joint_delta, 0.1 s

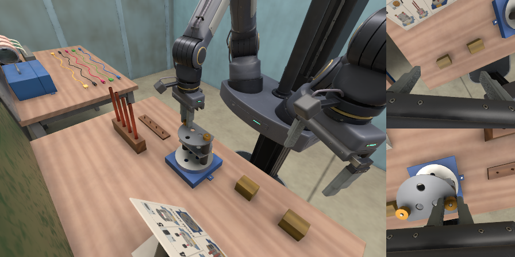R joints -45 47 -26 98 0 47 21, 446 -19 181, 0 0 -100, 7 -100 0, 22. L joints 22 5 12 112 -24 61 -19, 365 323 282, 0 0 -100, -34 -94 0, 110. Torso joints 500. Base. Camera 694 397 552, -43 -64 -64, -86 52 5

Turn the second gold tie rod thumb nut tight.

R450520428501577504720478 L500500500500500500499500 B500500500
